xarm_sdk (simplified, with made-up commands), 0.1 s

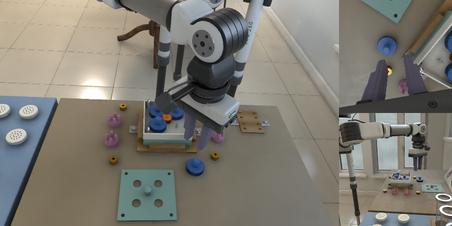R 714 118 86, -1 1 -100, -38 -92 0, 25. Base. Camera 1074 155 489, -70 -19 -69, -33 94 8
arm.set_servo_cartesian([713.5, 118.3, 85.8, -179.8, 0.6, -22.5])
arm.set_gripper_position(192)
base.move(0.0, 0.0, 0.0)

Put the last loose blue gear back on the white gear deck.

arm.set_servo_cartesian([723.3, 131.2, 62.7, -179.5, 0.3, -22.5])
base.move(0.1, 0.0, 0.0)
